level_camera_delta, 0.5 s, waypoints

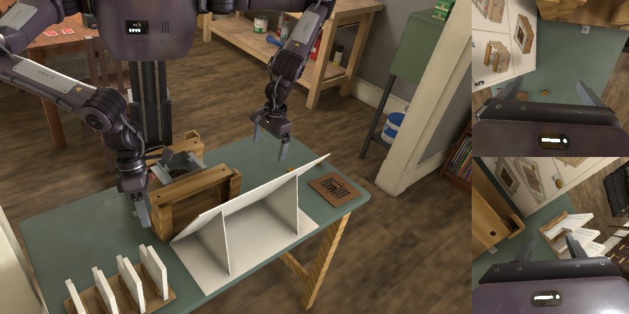R -164 677 597, 24 92 -30, 14 -34 -93, 63. L 162 684 916, 0 100 0, -61 0 80, 110. Base. Camera 846, 5 62 78, 100 -8 0

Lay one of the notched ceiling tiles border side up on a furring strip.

R517507442517586462500 L500500500500500500500 B500500500
